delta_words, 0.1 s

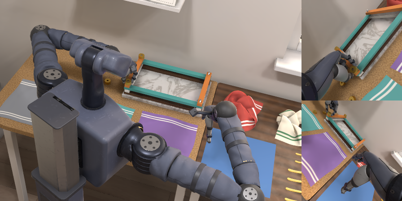R 310 1213 1143, 0 100 0, -4 0 100, 96, tips 15 -12 123, 21 106 124, 4 106 125, -13 107 122, -28 104 102. L 2 1276 1461, 0 100 0, -59 0 -81, 3, tips 3 -35 124, 27 -61 125, 6 -44 70, -10 -42 62, -22 -40 56. Base. Camera 2144, 5 69 72, 100 -8 0

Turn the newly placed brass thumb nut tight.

R right 0 L left 1 down 1 tipaway 0 close 1t496501500i504500499m500500499r500500500l501500499 B500500500
